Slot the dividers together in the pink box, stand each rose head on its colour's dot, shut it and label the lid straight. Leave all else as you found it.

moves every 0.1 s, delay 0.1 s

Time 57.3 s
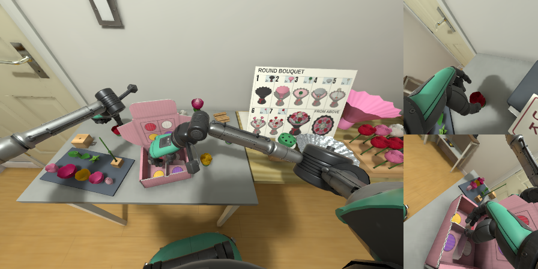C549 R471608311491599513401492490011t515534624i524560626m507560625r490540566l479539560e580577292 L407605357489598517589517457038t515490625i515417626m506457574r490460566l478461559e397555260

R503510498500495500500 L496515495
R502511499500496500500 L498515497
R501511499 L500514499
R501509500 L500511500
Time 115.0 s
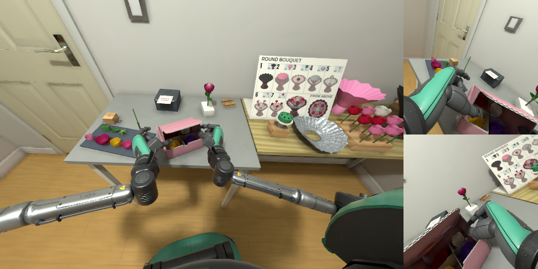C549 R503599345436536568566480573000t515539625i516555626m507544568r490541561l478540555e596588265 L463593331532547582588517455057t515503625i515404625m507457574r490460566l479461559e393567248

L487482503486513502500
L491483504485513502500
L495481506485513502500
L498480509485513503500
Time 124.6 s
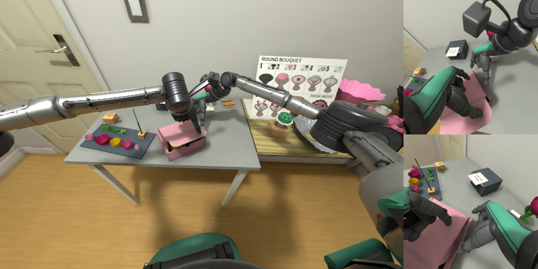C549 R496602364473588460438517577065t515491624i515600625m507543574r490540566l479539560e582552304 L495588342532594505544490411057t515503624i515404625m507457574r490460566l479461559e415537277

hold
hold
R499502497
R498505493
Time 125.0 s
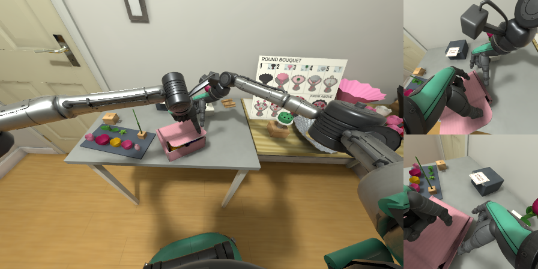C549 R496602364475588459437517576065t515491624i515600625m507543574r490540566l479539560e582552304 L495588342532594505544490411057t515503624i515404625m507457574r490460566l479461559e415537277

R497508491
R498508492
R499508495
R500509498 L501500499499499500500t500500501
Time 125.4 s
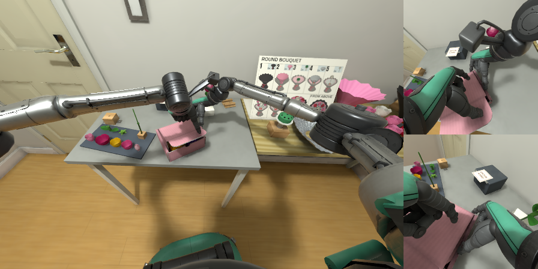C549 R495605361475588459437517576065t515491624i515600625m507543574r490540566l479539560e583553303 L495588342532594505544490411057t515503624i515404625m507457574r490460566l479461559e415537277

R500509499 L502503498499496500500
R500510499 L504507496499494499500
Rt498503501 L505511494498495499500
L505513493498498499500
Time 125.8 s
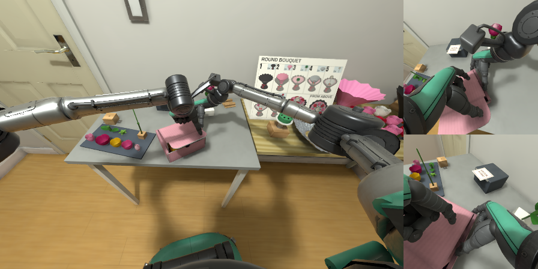C549 R495607361475588459438518576070t519487623i515600625m507543574r490540566l479539560e582554303 L496590341533594505549487414057t515502625i515404625m507457574r490460566l479461559e416538278

Rt495506502 L504515493
Rt494507502 L503515494t501501499
L503515494502500501500
Rt493508502 L503515495504500502500t500502499e503503501
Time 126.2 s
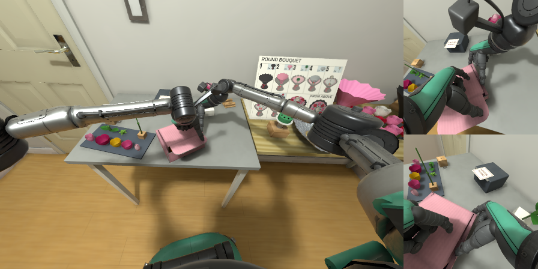C549 R495607361475587458438518576069t518488623i515600625m507543574r490540566l479539560e582554303 L498596338533594505550487414057t516502625i515404625m507457574r490460566l479461559e417542278

Rt493509502 L503516495506500504500
L503516496508500505500
Rt492510502 L503514496511500506500
Rt492510502 L503511496513500507500t499500500
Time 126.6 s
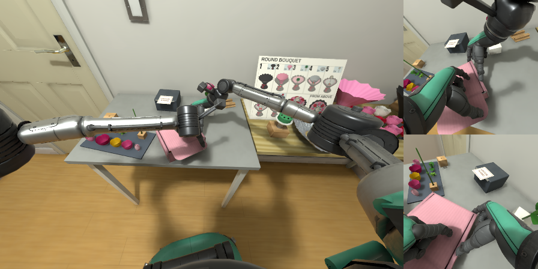C549 R495607361475587458438519576068t517489623i515600625m507543574r490540566l479539560e582554304 L499602337528595513550497414058t516503624i515403625m507457574r490460566l479461559e418543279

R500507499 L502508497512500507500
Rt491511502 L502505497509500506500
L501504499505500503500t499500500
Rt491512502
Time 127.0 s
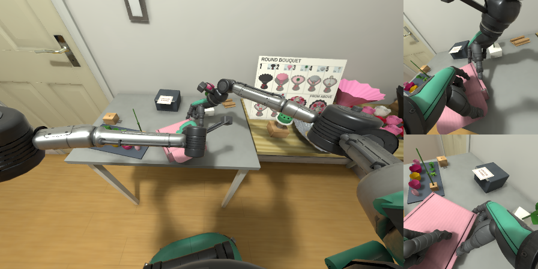C549 R495607361475587458438519576068t516489623i515600625m507543574r490540566l479539560e582554304 L499604336520594527550514414058t516503624i515404625m507457574r490460566l479461559e421544280

L500502501501500501500
Rt491512502
Rt491513502 Lt498500500
hold
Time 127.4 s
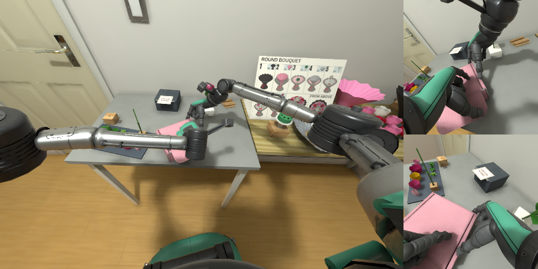C549 R495607361475587458438519576067t516489624i515600625m507543574r490540566l479539560e582554304 L499604336519594528549516415058t516503624i515404625m507457574r490460566l479461559e422545280

Rt491514502 L499503501504500502500e503498502
Re504500498 L498505501508500504500
L497507502511500507500
Rt491514502 L497507504513500509500
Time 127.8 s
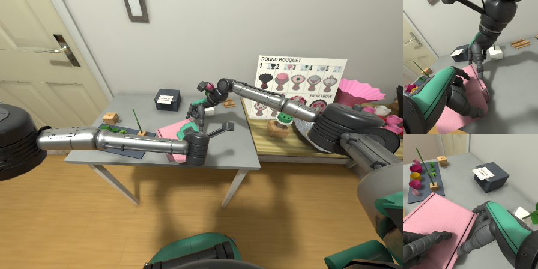C549 R495607361475587458438519576067t515490624i515600625m507543574r490540566l479539560e582553304 L499605336515592537548526416058t516504624i515404625m507457574r490460566l479461559e424544281

Rt491514502 L496507505515499509500t497499500
L496505506516500509500t496498500
L496503507516500509500
Rt491515502 L496502508515500509500t496496501
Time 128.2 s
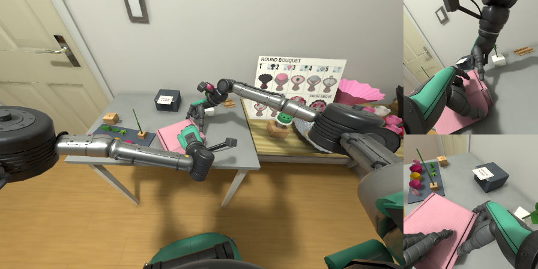C549 R495607361475587458438519576066t515490624i515600625m507543574r490540566l479539560e582553304 L498606338505583555544548424061t516506624i515404625m507457574r490460566l479461559e428546282

L496501507512499507500t496495501e508509500
L496502506509499506500t497494501e504511499
Rt493513502 L496503506t497492501
Rt500505501 Lt498492501
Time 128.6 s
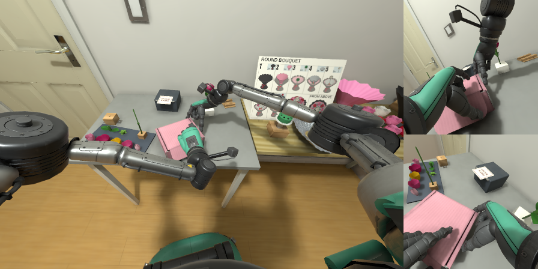C549 R495608361475588459438518576057t506502625i515604624m507543574r490540566l479539560e582553304 L497605339499577564541559430061t514506624i515404625m507457574r490460566l479461559e430549282

Rt504499501
Rt505496500i500497501 Lt499492501
Rt506494499i500496501
R501502501498495499500t507495500 L497504502502500501500t500491501
R502501503495491498500t507499501i500491503m500500497r500500498l500500498 L497505500502501501500t500491502e497509497
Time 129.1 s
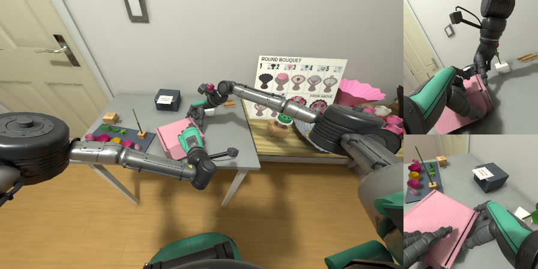C549 R495608361474588460438517576057t507501626i515604624m507543574r490540566l479539560e582554303 L497605339499577564540559430060t513505624i515404625m507457574r490460566l479461559e431549282

R500498503490492494500t505503501i500490503r500500497l500500497 L498506499503501502500t500491502e498513496
R498496503488497490500t502502501i500494502m500500497 L499507499e500514496
R496496499491505490500t501491498i500501500m500500502r500500502l500500501 L500508499503499502500t499495501e503514497
R496499496496510493500r500500502 L500509499503499502500t499497500e503514497
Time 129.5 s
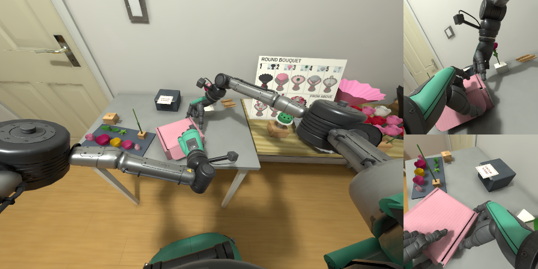C549 R495607362485584447434531568057t514500626i515601625m507543571r490540563l479539557e572551307 L498606338500575566539561431053t515498625i515404625m507457574r490460566l479461559e430554280

R499502495501509498500i501501500r500500502 L500508499503499502500t499499500e503514497
R500504496504505502500r500500501l500500501 L500507500503499502500t498502499e502512496
R501506496506502504500 Lt498505499
R501506497506501504500 Lt498506499
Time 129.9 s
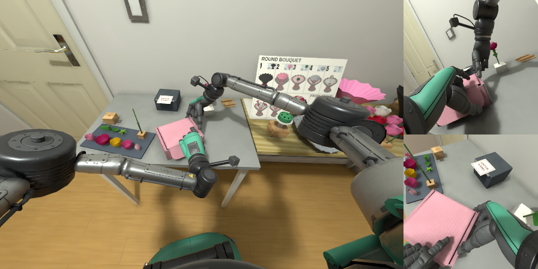C549 R494607361481585451442530576068t515491624i515604624m507543574r490540565l479539559e577551306 L498608336498573568538564433050t516496625i515404625m507457574r490460566l479461559e430558279

R501507497505501504500i500497501 Lt498506499
R501507497504501503500i500496501 Lt498505499
R500507497503500502500t497504501 Lt499502500
hold
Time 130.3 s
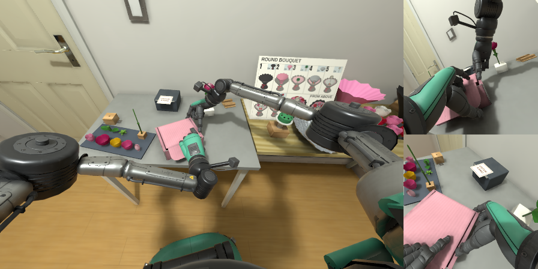C549 R494608361476587457442522579070t518487623i515602625m507543574r490540566l479539560e581553304 L498609337497573569538564433059t514504624i515404625m507457574r490460566l479461559e431558279

Rt495507502 Lm499500500
Rt494508502 Lt500498501
L499500501500501500500t501497501
Rt493509502i500500501 L497497500500503500500t501496501
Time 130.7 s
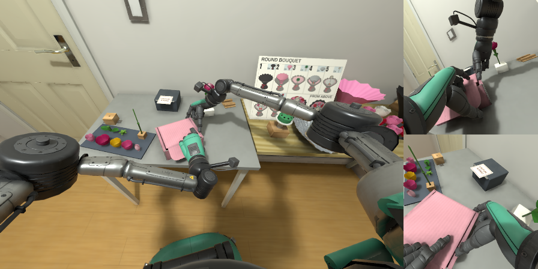C549 R494608361476587457442523578070t518488623i515601625m507543574r490540566l479539560e581553304 L498609337497573569538564433061t514506624i515404625m506457574r490460566l479461559e431558279

Rt492509502 L495493498500505500500e484498497
Rt492510502 L496488497t500495500e484500496
L498486498500502500500e489501496
Rt492512502 L500485500t499497500
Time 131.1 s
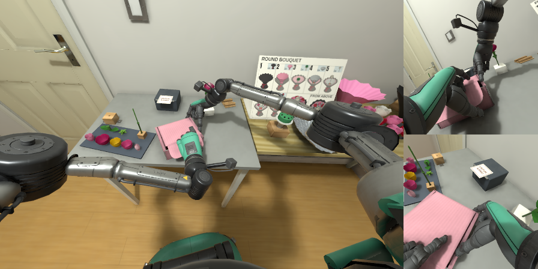C549 R494607361476587457442523578070t517488623i515602625m507543574r490540566l479539560e581552304 L497605335500573569535564432057t516502625i515404625m506457574r490460566l479461559e426558278

Rt492512502 L500486501
Rt492513502 L500486502
L500485502t500501500
Rt491514503 L499486503t500502500
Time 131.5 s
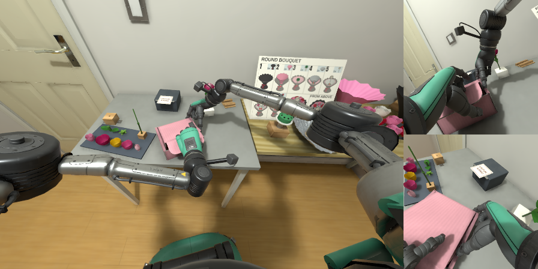C549 R494608361476587457442523578070t516488623i515602625m507543574r490540566l479539560e581553304 L497599336501573569534565432055t515501624i515404625m506457574r490460566l479461559e424556278

Rt491515503 L498486504
L498487505
R501508498t491516503 L498487505
Rt491516503 L498487505e497490502
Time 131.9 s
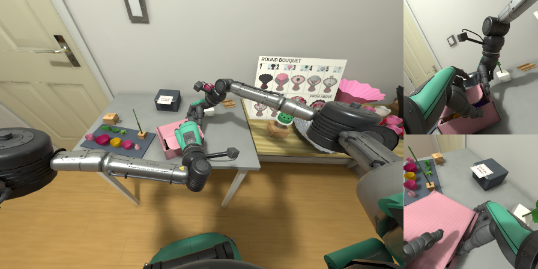C549 R494608361476587457442523578069t516489623i515603625m507543574r490540566l479539560e581552304 L496593337501572569534565432058t515503624i515404625m506457574r490460566l479461559e422553278

Rt491516503i501498501 L498487506
Rt491517503 L498489505
L498493504
hold
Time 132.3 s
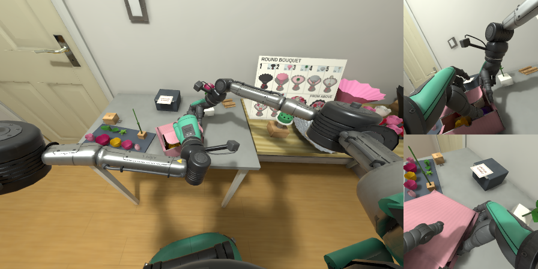C549 R494607361476587457442523578068t516490624i515603625m507543574r490540566l479539560e581552304 L495589339501573569534565432058t515503624i515404625m506457574r490460566l479461559e421551279

Ri500497501 L499499502
Rt490517502i500496501
Lt501499500
Rt491518502
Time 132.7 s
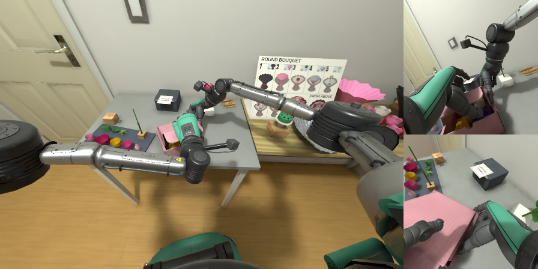C549 R494607361476587456442523578068t515490624i515603625m507543574r490540566l479539560e581552305 L495588339501572569534565432058t515503624i515404625m506457574r490460566l479461559e421550279

Rt491518502
L500501502
hold
Rt491518503 L500501502
Rt491519503 Lt499500500
Ri501496502
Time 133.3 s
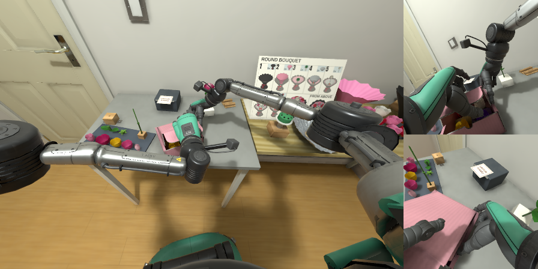C549 R494607361476587457442523578068t515490624i515603625m507543574r490540566l479539560e581552305 L495588339501572569534565432057t516503624i515404625m506457574r490460566l479461559e421550279

hold
Ri501495501 L501499499497500499500
L503497495493500497500
L505495492490500495500
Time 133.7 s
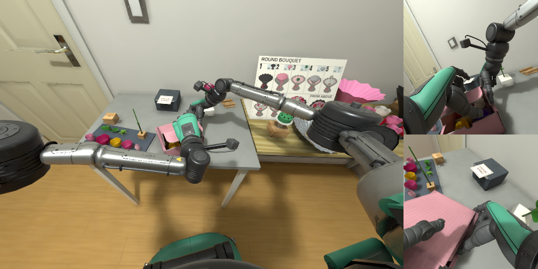C549 R494607361476587457442523578068t515490624i515603625m507543574r490540566l479539560e581552304 L495588339501573568535564431057t515503624i515404625m506457574r490460566l479461559e421550278

Rt491520502 L506494491487499494500
L504493494484500493500e496497499
Rt491521502 L502493498483500492500e493495498
L500492501484500492500e492496498
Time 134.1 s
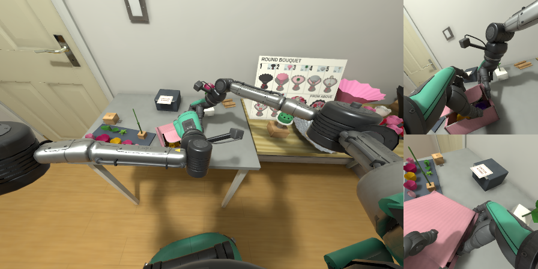C549 R494607361476587457442523578068t515489623i515602625m507543574r490540566l479539560e581552304 L497586335507584554540548422057t515503624i515404625m506457574r490460566l479461559e420550278

Rt491522503 L499493502484500492500e494498498
Rt491523503i500495502 L498494504484500492500e494499498
L497495508484500492500e494498497
L496497510484500492500
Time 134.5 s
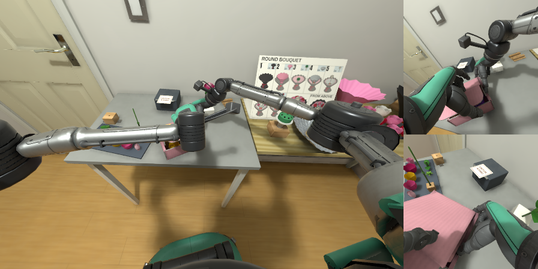C549 R494607361476587457442523578068t515490624i515602625m507543574r490540566l479539560e581552304 L497583335517592534544524413057t515503624i515404625m506457574r490460566l479461559e417549277

L495498510484500492500
L494502512484500492500
L494508514484500492500
L494512514487500493500
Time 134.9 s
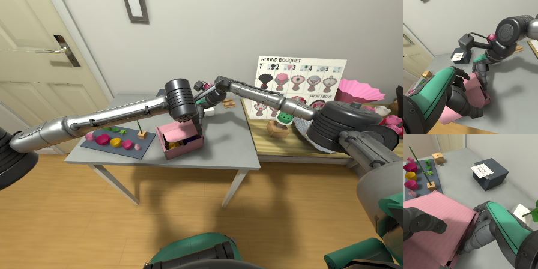C549 R494607361476587456442523578067t515491624i515603625m507543574r490540566l479539560e581552305 L496583339530595510545496411057t515503624i515404625m506457574r490460566l479461559e415550276

Rt490520502 L495514511491500496500
L496512507498500500500
Rt490519502 L498512503506500504500
Rt490518502i500494502 L499510501512500506500
